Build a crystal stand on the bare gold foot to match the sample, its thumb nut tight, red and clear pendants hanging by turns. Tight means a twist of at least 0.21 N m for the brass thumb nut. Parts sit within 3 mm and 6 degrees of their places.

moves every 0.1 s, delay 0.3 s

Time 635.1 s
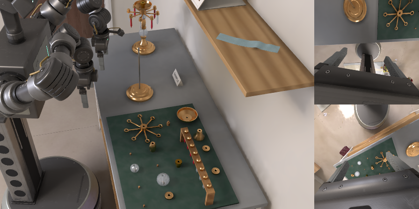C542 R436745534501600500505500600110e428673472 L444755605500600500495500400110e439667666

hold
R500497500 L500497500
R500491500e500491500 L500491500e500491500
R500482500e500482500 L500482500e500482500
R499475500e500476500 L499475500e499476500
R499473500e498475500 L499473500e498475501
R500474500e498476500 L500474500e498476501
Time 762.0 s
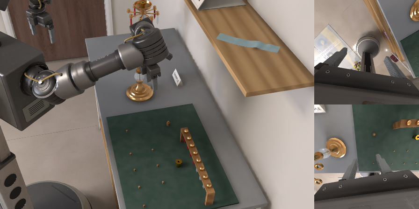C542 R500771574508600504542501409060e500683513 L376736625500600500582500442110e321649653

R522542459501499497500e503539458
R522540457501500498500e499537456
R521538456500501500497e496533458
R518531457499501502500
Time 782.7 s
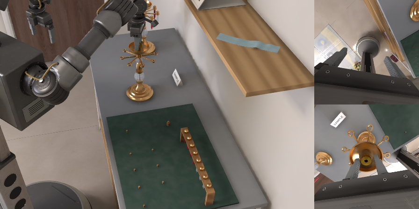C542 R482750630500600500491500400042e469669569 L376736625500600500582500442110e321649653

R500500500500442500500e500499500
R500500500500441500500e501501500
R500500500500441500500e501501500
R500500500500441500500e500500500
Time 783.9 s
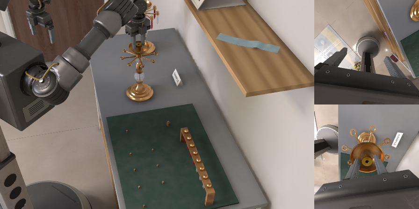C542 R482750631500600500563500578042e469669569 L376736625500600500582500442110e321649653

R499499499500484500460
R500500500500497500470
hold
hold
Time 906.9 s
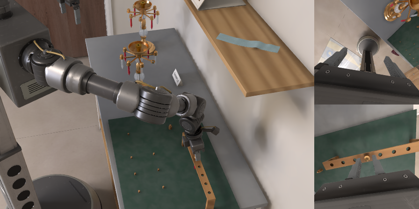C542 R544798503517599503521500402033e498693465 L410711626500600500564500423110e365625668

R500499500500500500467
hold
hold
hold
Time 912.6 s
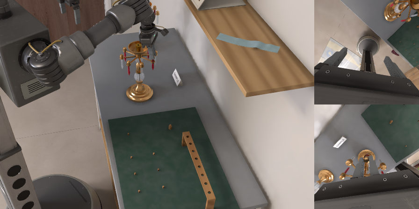C542 R500759619516599495475499403016e483666566 L410711626500600500564500423110e365625668

hold
hold
hold
R500500500500500500514
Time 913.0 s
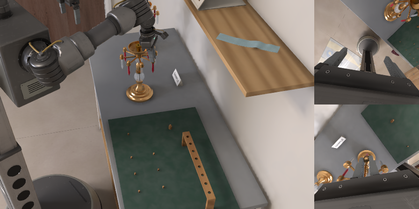C542 R500762619516599495475500403016e484669566 L409711626500600500564500423110e365625668

hold
hold
hold
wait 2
R498489500
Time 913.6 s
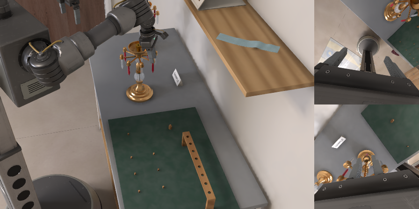C542 R500762619516599495475500403030e484669566 L409711626500600500564500423110e365625668

R497478499500500500507
R498468494
R502467485500500500519e505473483
R509468471e513471469
R516472457500500500509e519473459
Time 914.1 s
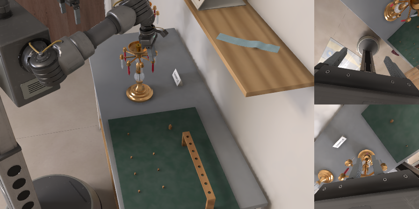C542 R499758619516599496475500403030e483666565 L410711627500600500564500423110e365625668

R522478448
R525484444500500500511
R525490445
R522492449
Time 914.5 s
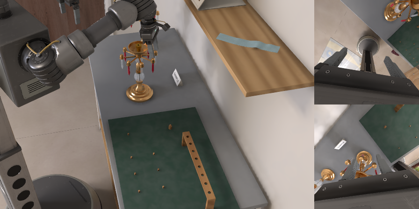C542 R502745609517598496475500403058e488655554 L409711627500600500564500423110e365625668

R518495459
R512497470
R507498484
hold
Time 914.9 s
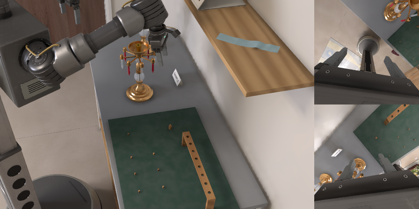C542 R511740587517598496475501403069e496650532 L410711626500600500564500423110e365625668

hold
hold
hold
hold
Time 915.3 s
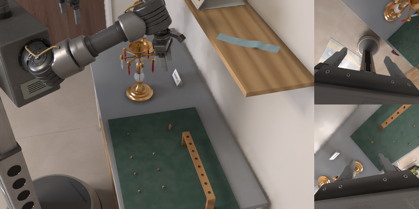C542 R515739579517598496475501403069e498650524 L410711626500600500564500423110e365625668

R500500499
hold
hold
hold
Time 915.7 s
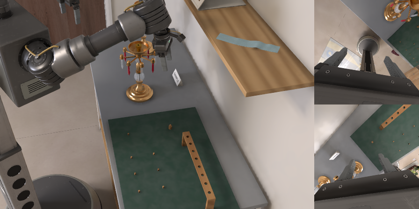C542 R515739579517598496475500403069e498650525 L409711626500600500564500423110e365625668

hold
hold
hold
hold
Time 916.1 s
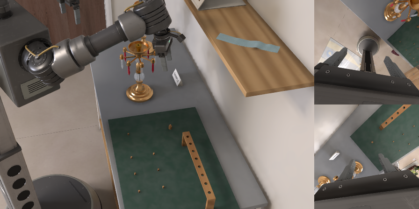C542 R515739579517598496475500403069e498650525 L410711626500600500564500423110e365625668

hold
hold
hold
hold
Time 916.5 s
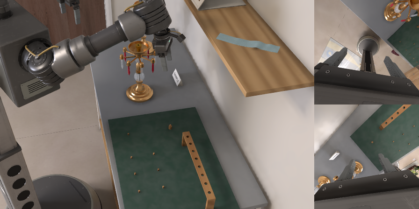C542 R515739579517598496475500403069e498650525 L410711626500600500564500423110e365625668

done
